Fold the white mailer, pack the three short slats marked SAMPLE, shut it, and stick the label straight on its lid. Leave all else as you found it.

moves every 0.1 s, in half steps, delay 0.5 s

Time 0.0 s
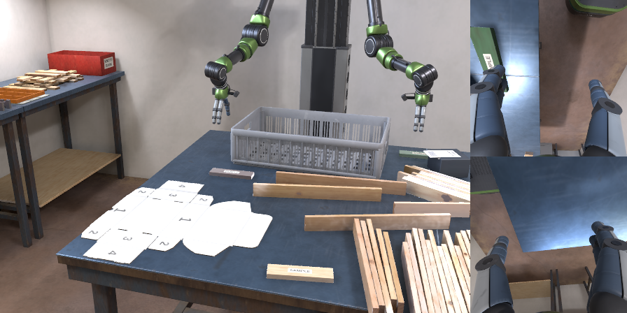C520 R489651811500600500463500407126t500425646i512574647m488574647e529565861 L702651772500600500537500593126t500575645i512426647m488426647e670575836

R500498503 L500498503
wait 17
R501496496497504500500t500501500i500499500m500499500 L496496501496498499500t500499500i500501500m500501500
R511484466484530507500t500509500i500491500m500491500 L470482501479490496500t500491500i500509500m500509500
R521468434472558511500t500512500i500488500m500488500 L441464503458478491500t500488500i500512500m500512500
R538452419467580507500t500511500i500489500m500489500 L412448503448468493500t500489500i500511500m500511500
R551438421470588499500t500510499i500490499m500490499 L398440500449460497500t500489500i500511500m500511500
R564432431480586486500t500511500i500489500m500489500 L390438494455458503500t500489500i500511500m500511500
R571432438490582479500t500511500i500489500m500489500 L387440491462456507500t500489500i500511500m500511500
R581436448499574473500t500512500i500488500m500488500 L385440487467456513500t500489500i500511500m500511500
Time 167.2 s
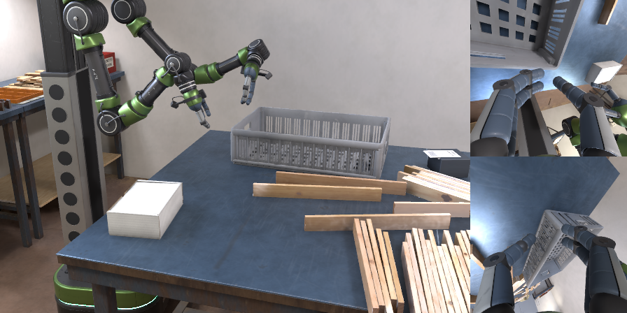C520 R476621699535581548487454588040t500471646i512528647m488528647e389623704 L514614743477590462484458411013t500516646i512485647m488485647e450601800

B516571497
B515570497
B515569497
B515568497
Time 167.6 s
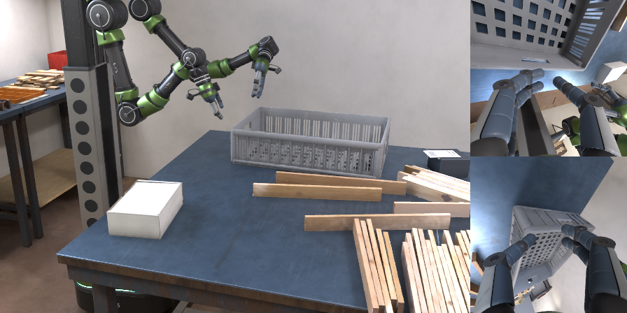C520 R488622729536581547487454588040t500471646i512528647m488528647e400623735 L526614772477590462483458411013t500516646i512485647m488485647e462601830

B515566497
B514564497
B513562497
B513561497
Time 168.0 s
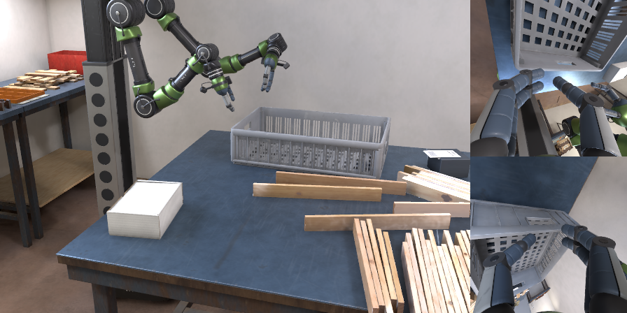C520 R499622758536581547488454588040t500471646i512528647m488528647e412623764 L538614801477590462482458411013t500516646i512485647m488485647e475601859

B513559497
B512556498
B511553498
B511550498
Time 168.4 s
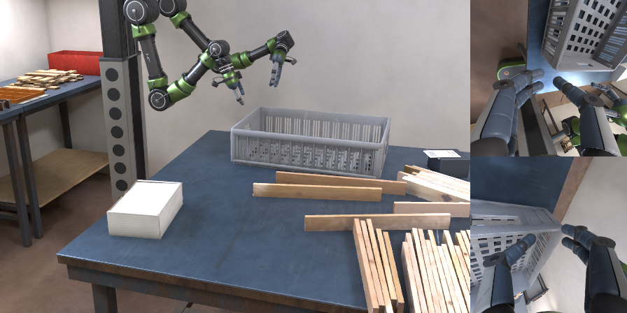C520 R510622784536581546489454588040t500471646i512528647m488528647e423623792 L549614827476590463481458411013t500516646i512485647m488485647e487601886

B511548498
B510545498
B509542498
B508539498
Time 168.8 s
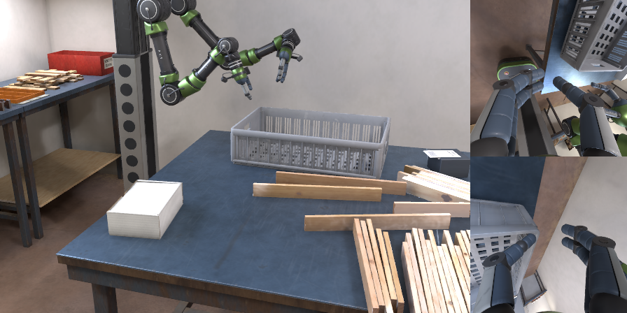C520 R520622808537581546490454588040t500471646i512528647m488528647e433623816 L559614850476590463480458411013t500516646i512485647m488485647e497601910

B508536499
B507532499
B506528499
B506525499
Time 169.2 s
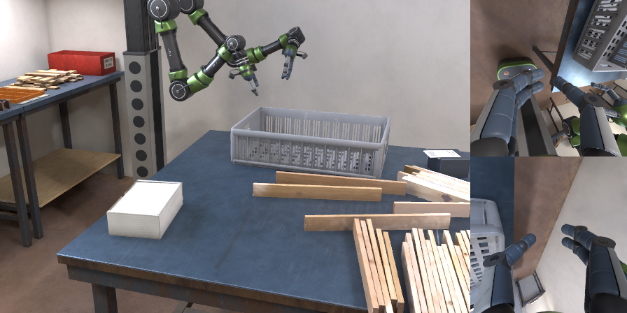C520 R528622826537581546490454588040t500471646i512528647m488528647e441623836 L567614868476590463480458412013t500516646i512485647m488485647e506601929

B505522499
B504519499
B503515499
B502511499
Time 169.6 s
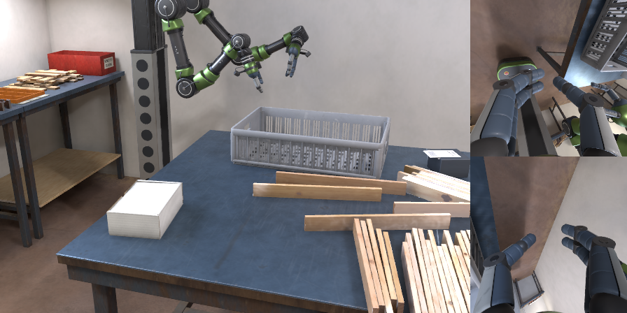C520 R534621840537581546491454588040t500471646i512528647m488528647e448623851 L574614882476590463480458412013t500516646i512485647m488485647e513601944

B501507500
hold
B502500500
B506500499
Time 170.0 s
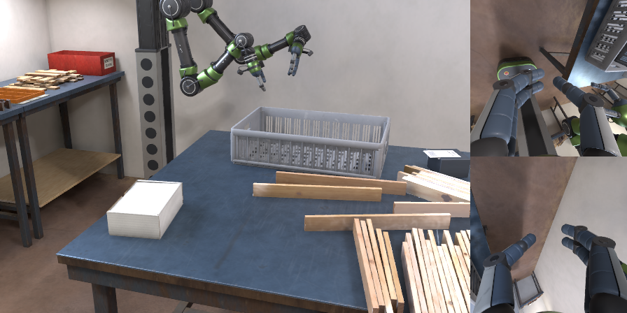C520 R538621849537581546491454588040t500471646i512528647m488528647e452623861 L578614891475590463479458412013t500516646i512485647m488485647e518601954

B511500498
B515500498
B520499498
B525499497
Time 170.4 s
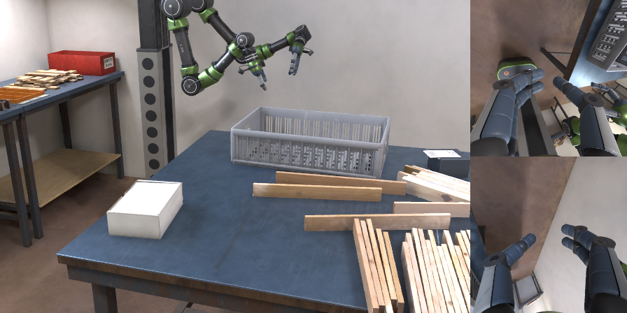C520 R538621851537581546491454588040t500471646i512528647m488528647e453623863 L578614892476590463479458412013t500516646i512485647m488485647e519601956

B529499497
B533500496
B537500496
B541499495
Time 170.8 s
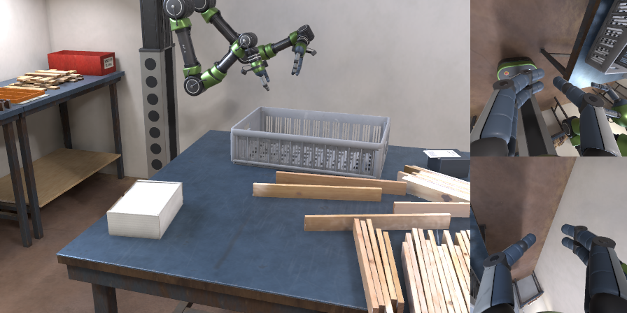C520 R543622849538581546491454588040t500471646i512528647m488528647e457623862 L583614890475590463479458412013t500516646i512485647m488485647e523600954

B544499495
B547499495
B550499494
B553498494
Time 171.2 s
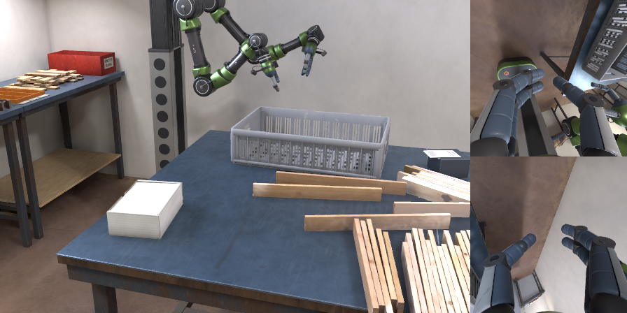C520 R555621844538581545492454588040t500471646i512528647m488528647e468623859 L596614885475590464478458412013t500516646i512485647m488485647e535600950

B554498494
B556499494
B557499493
B558499493
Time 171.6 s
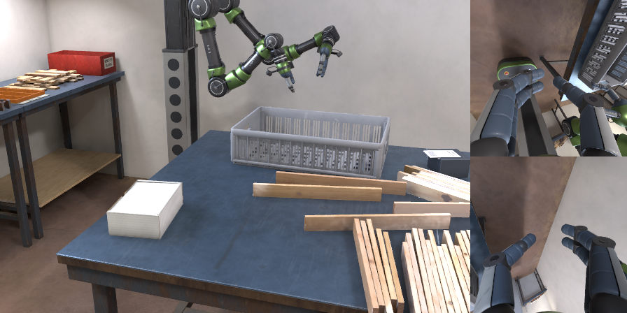C520 R573622838539581545494454589040t500471646i512528647m488528647e486623854 L615614878474590464476458412013t500516646i512485647m488485647e555600944

B558499494
B558499494
B557498493
B557498493
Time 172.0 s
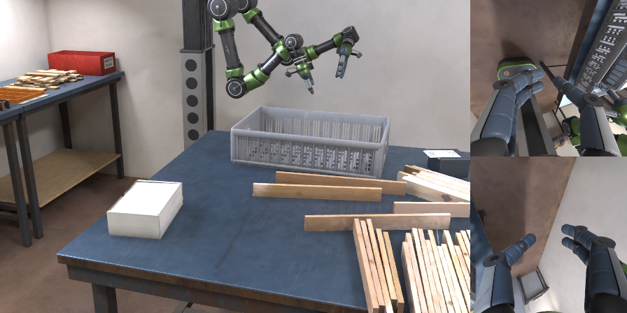C520 R595622829540581544495454589040t500471646i512528647m488528647e508623847 L637614868474590465475458413013t500516646i512485647m488485647e578601936

B556498494
B554499494
B551499494
B549499494
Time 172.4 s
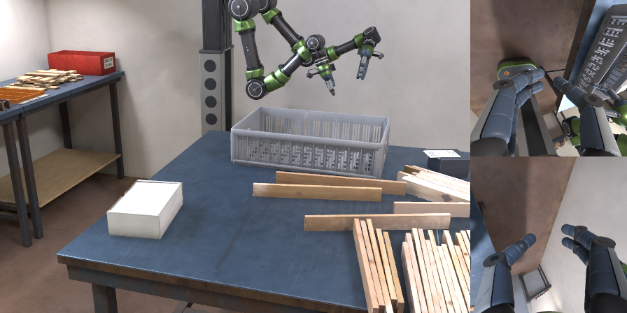C520 R618622820541581543497454589040t500471646i512528647m488528647e531623839 L661614858473590465473458413013t500516646i512485647m488485647e603601927

B547499495
B544499495
B540499495
B536499496
